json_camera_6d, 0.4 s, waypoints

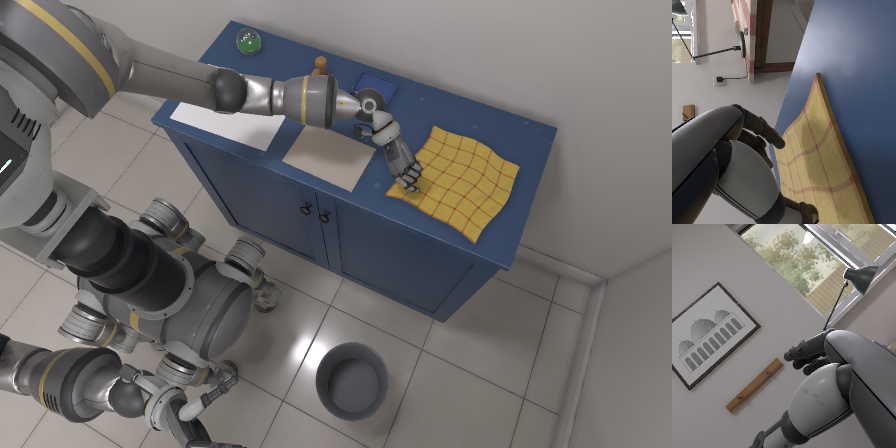R -145 272 586, 92 -38 -6, 25 71 -66, 81, tips 13 -10 103, 18 89 104, 3 90 105, -11 90 102, -24 88 86. L 190 -115 971, 75 30 59, 5 -91 41, 40, tips 13 -3 104, 13 -76 105, 5 -37 63, -8 -34 56, -18 -33 51. Camera 1684, -4 -41 -91
{"right": {"position": [-0.145, 0.272, 0.586], "rotation": [-0.292, -0.594, -0.749, 0.246, 0.711, -0.659], "gripper": 0.081, "thumb": [0.013, -0.010, 0.103], "index": [0.018, 0.089, 0.104], "middle": [0.003, 0.090, 0.105], "ring": [-0.011, 0.090, 0.102], "little": [-0.024, 0.088, 0.086]}, "left": {"position": [0.190, -0.115, 0.971], "rotation": [-0.660, 0.279, 0.698, 0.047, -0.912, 0.409], "gripper": 0.040, "thumb": [0.013, -0.003, 0.104], "index": [0.013, -0.076, 0.105], "middle": [0.005, -0.037, 0.063], "ring": [-0.008, -0.034, 0.056], "little": [-0.018, -0.033, 0.051]}}

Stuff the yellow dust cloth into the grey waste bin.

{"right": {"position": [-0.145, 0.272, 0.586], "rotation": [-0.292, -0.594, -0.750, 0.246, 0.711, -0.659], "gripper": 0.081, "thumb": [0.013, -0.010, 0.103], "index": [0.018, 0.089, 0.104], "middle": [0.003, 0.090, 0.105], "ring": [-0.011, 0.090, 0.102], "little": [-0.024, 0.088, 0.086]}, "left": {"position": [0.190, -0.103, 0.994], "rotation": [-0.660, 0.279, 0.698, 0.047, -0.911, 0.409], "gripper": 0.040, "thumb": [0.013, -0.003, 0.104], "index": [0.013, -0.076, 0.105], "middle": [0.005, -0.037, 0.063], "ring": [-0.008, -0.034, 0.056], "little": [-0.018, -0.032, 0.050]}}
